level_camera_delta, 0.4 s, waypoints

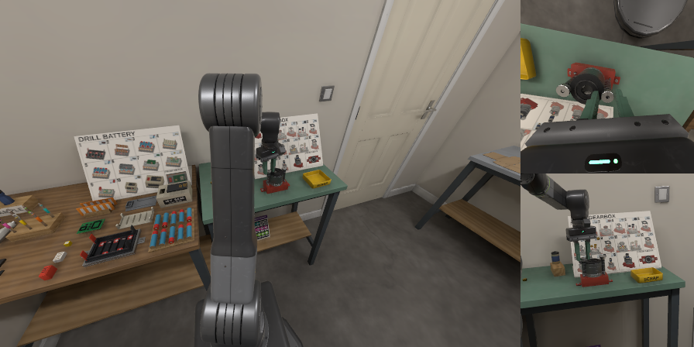R 39 460 648, 0 100 0, -84 0 -54, 30. Base. Camera 1427, 0 59 80, 100 0 0

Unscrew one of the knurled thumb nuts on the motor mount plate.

R500499500500513500470 B500500500
